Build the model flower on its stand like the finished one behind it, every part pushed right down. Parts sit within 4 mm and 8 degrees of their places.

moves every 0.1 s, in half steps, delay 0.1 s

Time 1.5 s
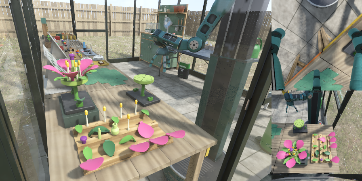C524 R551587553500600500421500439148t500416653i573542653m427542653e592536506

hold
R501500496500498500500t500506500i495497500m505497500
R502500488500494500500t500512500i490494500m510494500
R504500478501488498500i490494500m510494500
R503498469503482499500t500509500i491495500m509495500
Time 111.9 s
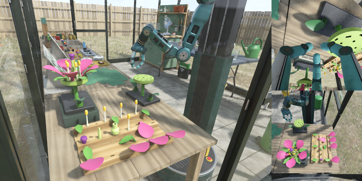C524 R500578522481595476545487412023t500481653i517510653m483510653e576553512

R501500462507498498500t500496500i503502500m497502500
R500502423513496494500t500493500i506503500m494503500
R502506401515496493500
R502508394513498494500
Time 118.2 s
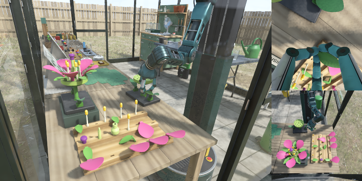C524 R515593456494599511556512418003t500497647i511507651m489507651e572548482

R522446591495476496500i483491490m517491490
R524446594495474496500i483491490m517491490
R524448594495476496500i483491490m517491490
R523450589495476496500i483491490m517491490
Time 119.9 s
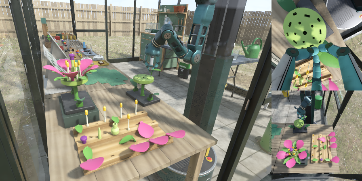C524 R524577491495600505581507442003t500497647i511507651m489507651e590555506

R500520500i483491490m517492490
R500508500i483491490m517492490
Ri483491490m517492489
Ri483491490m518492489
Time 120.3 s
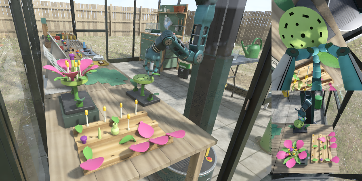C524 R524582491493600506581509442003t500497647i511507651m489507651e593556508

Ri483491490m518492489
R500504500i483491490m517492490
R502510501i483491490m517492490
R502512501i483491490m517492490
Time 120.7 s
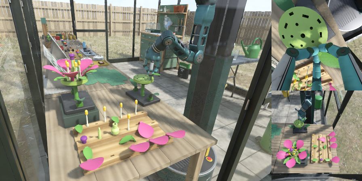C524 R524582491493600506581509442003t500497647i512507651m489506651e593556508

R501512498i483491490m517492490
Ri483492490m517492490
Ri483492490m517492490
R500506500i483492490m517492490
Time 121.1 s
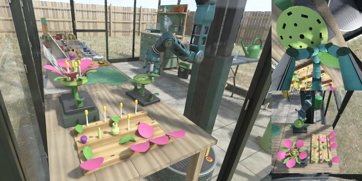C524 R524584491493600506581509442003t500497647i511507651m489506651e594556508

Ri483492490m517492490
Rt500503498i481490488m520491488
R500510500t500505497i478489486m522490486
R500516500t500506496i477489485m523489485
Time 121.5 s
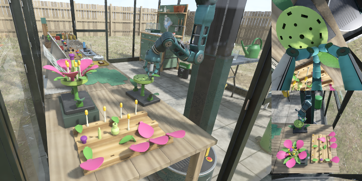C524 R524584491493600506581509442003t500497647i511507651m489506651e594556508

R502516501i477489485m523489484
Ri477489486m523489485
Ri477489486m523489485
R500510500i477489485m523489485
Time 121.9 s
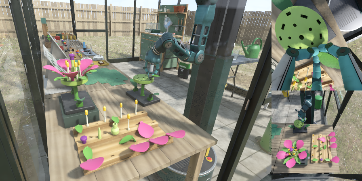C524 R524585492493600506581509442002t500498646i511506650m489506650e595556509

Rt500504498i481491489m519491489
R500506500t500501499i492496496m508497496
R500498500t500499500i500500501m500500501
R497488501497500497500t500499500i501500500m499500500
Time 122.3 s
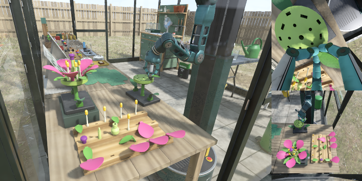C524 R524585492493600506581509442003t500497646i512507651m488507651e594556509

R495478502496502494500t500498500i501501500m499501500
R494470504494504494500t500497500i501501499m499501499
R499468502492504493500
R500478500496502494500t500494502i502501500
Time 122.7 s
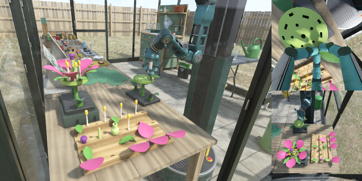C524 R523581492497600502580503441008t500495646i514508651m487508651e591556507

R500492500t500491504i502501501m498501501
Rt500490504i502501501m498501501
Rt500492503i502501501m497501501
Rt500497503i500500501m500500501
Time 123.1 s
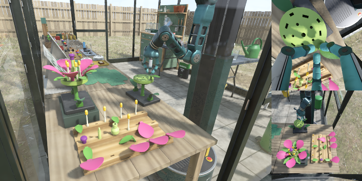C524 R524579492500600501580501440017t500485650i515509652m485509651e589555506

R500502500498500499500t500501502i497498501m502499501
hold
R501502498t500505500i496497500m504498500
R503502497t500505500i495497500m504498500
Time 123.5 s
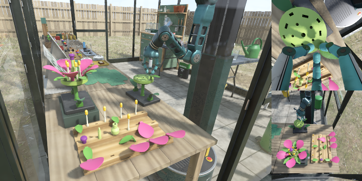C524 R524579492500600500580500440016t500484652i514508653m486508652e589555506

R506502496t500505500i495497500m504498500
R506502496t500505500i495497500m504498500
R503502497t500505500i495497500m504497500
R503504497t500505500i495497500m504497500
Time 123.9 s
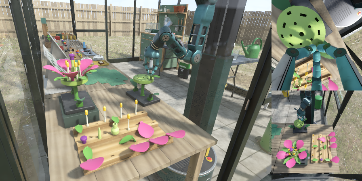C524 R525579491500600500580500440003t500491653i508505653m490506653e589555506

R503508497t500504500m505497500
R503514499t500502499i496498498m502499499
R502520501t500506497i493496496m506497497
R500526500i493496496m506496496
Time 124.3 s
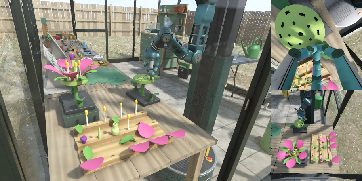C524 R525580491499600500580501440000t500492654i506504654m492505654e590555506

R500532500
R500532500
R500528500i494497498
Rt500505497m505497498
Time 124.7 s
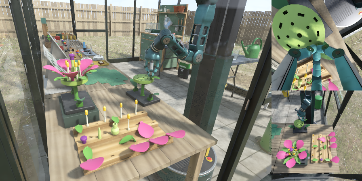C524 R525582491499600500580501440000t500493653i506503652m493504652e591556507

Ri495497498
Rm504497498
R500524500t500504498
R497504501t500500498i499500499m500500499
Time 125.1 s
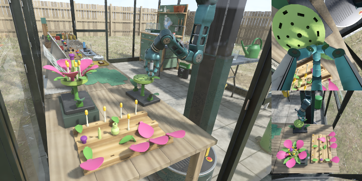C524 R525583491499600500580501440000t500492653i506503652m493504652e591556507

R496482501t500491500i508505501m493504501
R492464499503498499500t500485500i514508501m488507501
R492456493502494501500i513508501
R493466472504484499500
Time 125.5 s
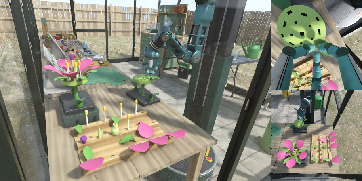C524 R524579491500600501580500441011t500485652i511506652m488507652e589556506

R494482447507474498500i504502500
R492498429507468498500
R492504423507464498500
R494506423509464499500t500501500
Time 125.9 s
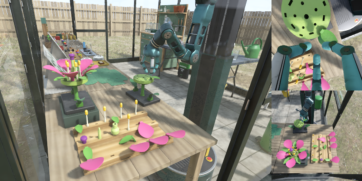C524 R523575479500600506591502458029t500477653i520511653m481511653e584555501

R496508424509464499500i499499500
R496508424509464499500
R498510425509464499500
R496510428511466500500
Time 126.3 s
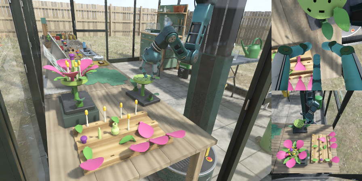C524 R522576463499599513599504484028t500478653i519511653m481511653e580553494

R497512437509470499500
R499508461504482499500
R498502487
R500500500
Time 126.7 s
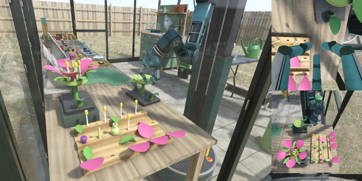C524 R521578453496598519600504501027t500478653i519511653m481511653e579551488

hold
hold
hold
B502500500
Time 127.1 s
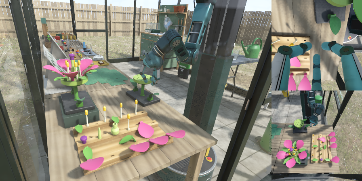C524 R521578453496598518600504501027t500478653i519511653m481511653e579551488

B509500500
B521500500
B533500500
B543500500
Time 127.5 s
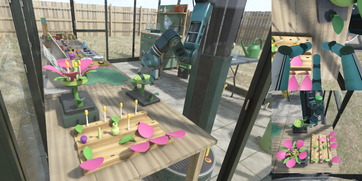C524 R518578450496598518600504501027t500478653i519511653m481511653e575551486

B552500500
B559500500
B564500500
B566500500
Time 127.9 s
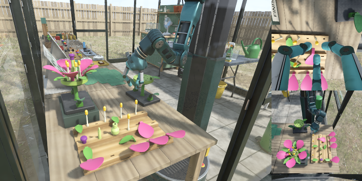C524 R501578439496598518600504501027t500478653i519511653m481511653e558551474

B567500500
B567500500
B563500500
B558500500
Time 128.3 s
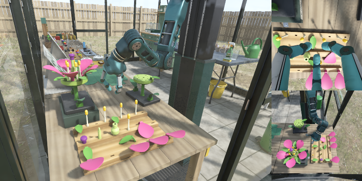C524 R474578421496598518600504501027t500478653i519511653m481511653e535551458

B550500500
B541500500
B530500500
B519500500
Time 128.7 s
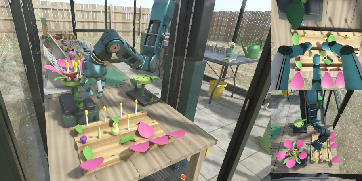C524 R459578410497598518600503501027t500478653i519511653m481511653e517551446

B508500500
hold
hold
hold
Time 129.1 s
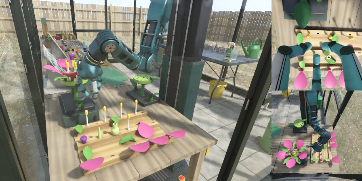C524 R455578408496598518600503501027t500478653i519511653m481511653e512551443

hold
hold
hold
hold
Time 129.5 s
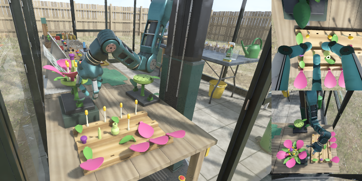C524 R455578408496598518600504501027t500478653i519511653m481511653e513551443

hold
R494508475504488499500
R485516448510474497500
R483524434513466498500
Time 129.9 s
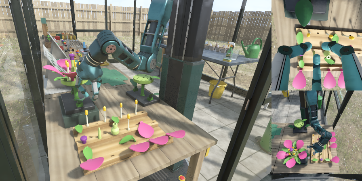C524 R454579405496598520600503507027t500478653i519511653m481511653e512551442

R488530434513464498500
R492534435513464498500
R493534438513464498500
R492534440513464498500
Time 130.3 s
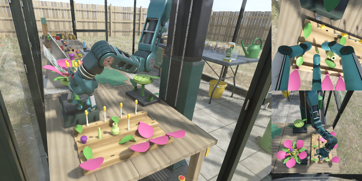C524 R452586391491595529595499532027t500478653i519511653m481511653e509548434

R489536441513464498500
R489536441513464498500
R491536443515464499500
R494534447515464501500
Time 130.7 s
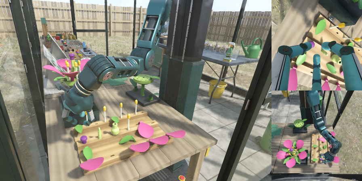C524 R450593379484592536583493556027t500478653i519511653m481511653e507543426

R496532452515468501500
R501526462511472500500
R504518472508478501500
R505512487
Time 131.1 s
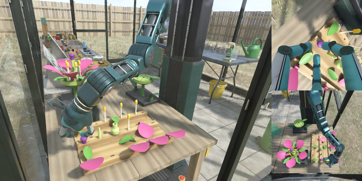C524 R449599369475588541568486572027t500478653i519511653m481511653e505537417

hold
R500500500498500499500
hold
R502502501500498500500
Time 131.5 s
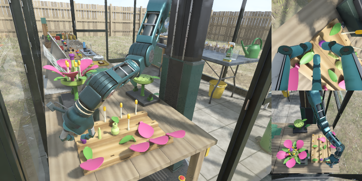C524 R449600368473587541566486574027t500478653i519511653m481511653e506536416

R513516505506494500500
R524532509510488502500
R530544511512484502500
R530550511511484504500
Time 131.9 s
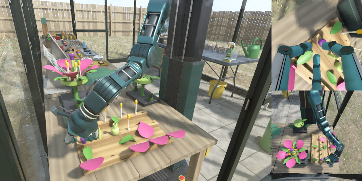C524 R453605369470585543562483577027t500478653i519511653m481511653e507537416

R517548506508490503500
R506542502
R498532499
R500524500
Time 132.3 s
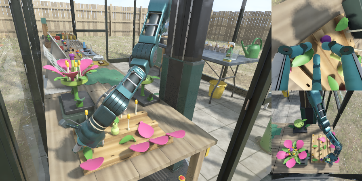C524 R456614371466582545557480579027t500478653i519511653m481511653e509537415

R500512500
R500504500
hold
hold
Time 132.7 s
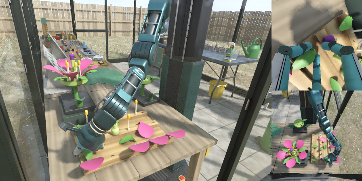C524 R456616371466583545557480579027t500478653i519511653m481511653e508535413

Rt500503500i497498500m504498500
Rt500506500i495497500m505497500
Rm505497500
Rt500506500i495497500m506497500
Rt500503499i496498498m505497498
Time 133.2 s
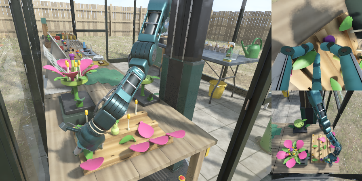C524 R455616371466583545557480579018t500483653i515509653m484509653e508535413

Rt500509496i489494494m512493494
Rt500513493i484491490m517490489
hold
Rt500512494m516491490
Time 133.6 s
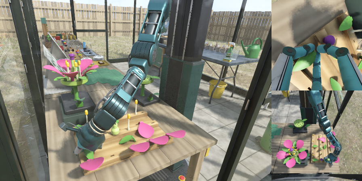C524 R455616371466583545557480579009t500486652i508505650m488507652e508535413

R500492500t500512494i495497498
R500482500
R500468500t500513494i495497497m516490490
R501460503
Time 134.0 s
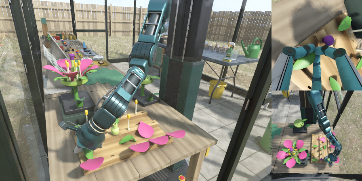C524 R455615370466583545557480579003t500487651i502501647m489507652e508536414

R499452502496506499500
R499452502494508498500
R500468500496506499500m515490490
Rt500512494i496498497m515490491
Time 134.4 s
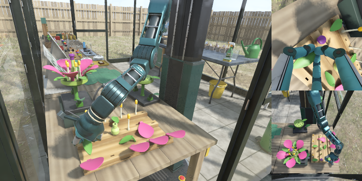C524 R455605371468584544560482578003t500487652i502501647m488507652e510540418

Rm514490491
Ri497498498m514490492
R499498502499502502500m514490491
R502492511495508502500i496497498m514489491
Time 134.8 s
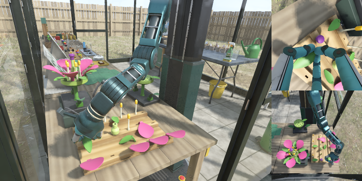C524 R456604371469584544560482578003t500487652i502501647m488507652e510540419

R506486524493514502500i496497497m514489491
R509478539490520503500i496497497m514489491
R512472549488526504500i497498497m513489491
R514470556485530505500i497497497m514489491
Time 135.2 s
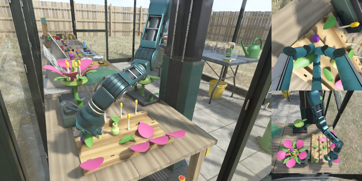C524 R457601375472586542568487573003t500487652i502501647m488507652e512543424

R517470559485532505500i496497497m514488491
R519474564486532503500t499513493i495496496m515488490
R524480564486532503500i494496496m516487490
R529484566486534503500m515487490
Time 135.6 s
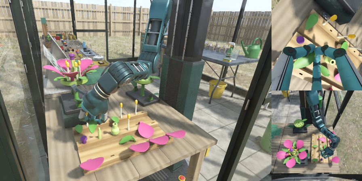C524 R460595387478590538582497557003t500487652i502501646m488507652e516549435

R533488567486534503500t499514493m516487489
R534490570487532502500t499513493i495496496m515487489
R534492572489532502500t499513493m515487489
R534494572489534502500t499513493i495497497m514487490
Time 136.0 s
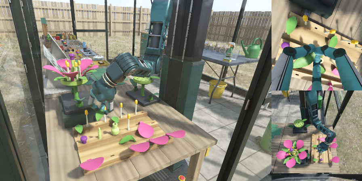C524 R467592402484594532594504535002t500487652i502501646m488507652e521554447

R533496574489534502500t499513493m514487490
R530496577489534500500t499513493i495496497m514487490
R525496579490534498500t499513493i495496496m514487490
R518498581491534497500t499513493i496497496m513487490
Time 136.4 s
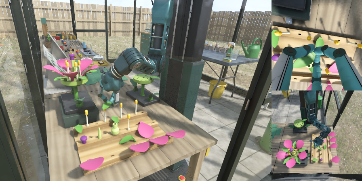C524 R474591417490596526599507511002t500487652i502501647m489507652e527556460

R512502583491534497500t499512494i496497497m513487491
R509504580491532495500t499512494i497497498m513487491
R508502571493526495500t499514493i495496497m514486490
R504500542497516497500t499514492i495496496m514486489
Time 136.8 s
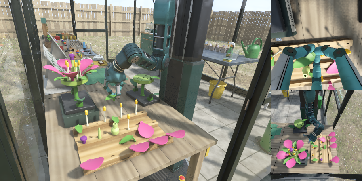C524 R477591434499598520599504486003t500487652i502501646m488507652e534555470

R502500513t499513493i496496496m514486490
Rt499512493i496497497m513486490
Rt499512493i497497497m513486490
Rt499514493i496496497m514485490
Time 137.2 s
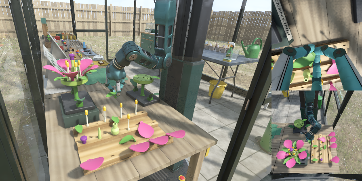C524 R478591440502598518598502478002t500487652i502501646m488507652e537555472

Rt499514492i495496496m515485489
R499496502t499515493i495496497m515485489
R500484500t499514493i495496497m515485489e502482501
R500466500t499514493i496496497m515485489e502464501
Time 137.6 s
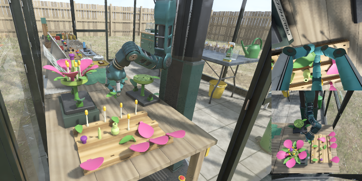C524 R478591440502598518598502479002t500487651i502501646m489507652e537555472

R500452500t499513493i496496497m514485490e500454500
R500448500t499513493i497497497m513485490e499456497
R500448500t499513493i497497497m513486490e499456497
R500454500t499512494i497497498m512486491e500456500
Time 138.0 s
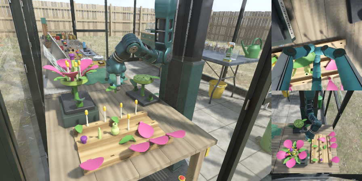C524 R478582440501598518598503479002t500487652i502501647m488507652e536547472

R500462500t499513493i497497498m514485490e501456503
R500476500t499514492i496497497m514484489e503464503
R500492500t499513493i496497497m514484489
Rt499513493i497497497m513485490
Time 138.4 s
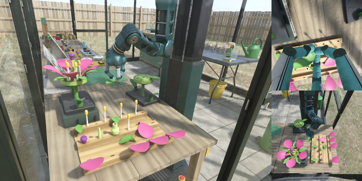C524 R478574440501598518598503479003t500487652i502501647m488507652e537538472

Rt499513493i497497497m514484489
Rt499514493i496497497m514484489
Rt499514492i496497497m514484488
R502500513498506499500t499514493i496497498m514484489
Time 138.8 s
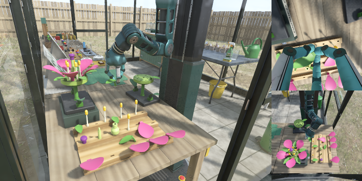C524 R478574440502598518598502479002t500487652i502501646m488507652e537538472

R504500542494518498500t499514493i496497497m514484489
R507500569491528495500t499514493i496497498m513484490
R511500583492532493500t499514493i497497497m513484490
R512500585494534494500t499513493i497497498m513484490
